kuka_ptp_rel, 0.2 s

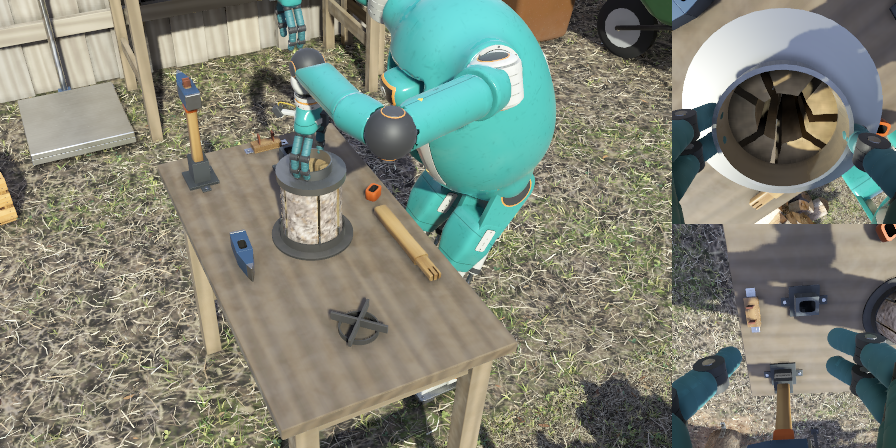R joints 101 93 -46 131 121 -102 -22, 326 -259 1076, 0 1 -100, 0 100 1, 63, tips 0 -40 146, 12 39 146, -12 39 146. L joints 105 50 -72 115 -85 89 -46, 403 57 932, -1 -1 -100, -71 -71 1, 87, tips 0 53 145, 12 -52 147, -12 -51 147. Torso joints 433. Base. Camera 904 1344 1879, -31 -71 -63, -91 40 -1

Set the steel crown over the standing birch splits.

R: GRIP(63.0)
L: GRIP(87.4)
L: SET_thumb({thumb_x 0.0, thumb_y 23.2, thumb_z 1.0})
L: SET_index({index_x 0.0, index_y -17.1, index_z 0.0})
L: SET_middle({middle_x 0.0, middle_y -18.1, middle_z 0.0})
